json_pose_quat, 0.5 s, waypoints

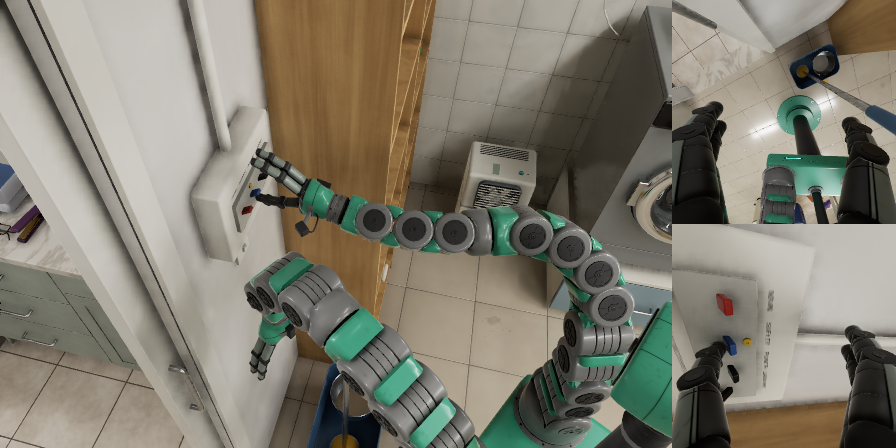R 725 82 1469, 90 39 17, -23 9 97, 126, tips 0 -75 145, 12 74 147, -12 74 147. L 559 214 1161, 0 0 -100, 0 -100 0, 126, tips 0 75 145, 12 -74 147, -12 -74 147. Camera 99 536 2242, 44 -47 -77, -73 -68 0
{"right": {"position": [0.725, 0.082, 1.469], "rotation": [0.473, 0.304, 0.566, 0.602], "gripper": 0.126, "thumb": [0.000, -0.075, 0.145], "index": [0.012, 0.074, 0.147], "middle": [-0.012, 0.074, 0.147]}, "left": {"position": [0.559, 0.214, 1.161], "rotation": [0.000, -1.000, 0.000, 0.000], "gripper": 0.126, "thumb": [0.000, 0.075, 0.145], "index": [0.012, -0.074, 0.147], "middle": [-0.012, -0.074, 0.147]}}

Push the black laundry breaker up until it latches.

{"right": {"position": [0.732, 0.064, 1.453], "thumb": [0.000, -0.075, 0.146]}}
